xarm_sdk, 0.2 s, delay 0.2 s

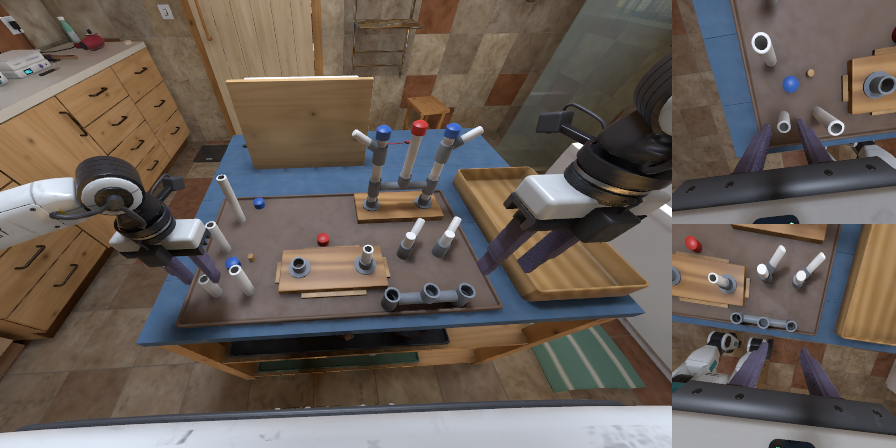R 322 -286 223, 0 0 -100, 3 -100 0, 59. L 385 286 93, 0 0 -100, 2 -100 0, 49. Base. Head -2 50. Camera 147 -3 544, 64 -2 -77, -3 -100 0
right.set_servo_cartesian([322.4, -286.3, 223.3, -180.0, 0.0, 1.5])
right.set_gripper_position(393)
left.set_servo_cartesian([384.5, 285.6, 92.6, -179.8, 0.0, 1.4])
left.set_gripper_position(323)
base.move(0.0, 0.0, 0.0)
head.move(-1.9, 49.9)

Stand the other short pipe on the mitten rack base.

left.set_servo_cartesian([384.4, 284.8, 54.9, -179.9, 0.0, 1.4])
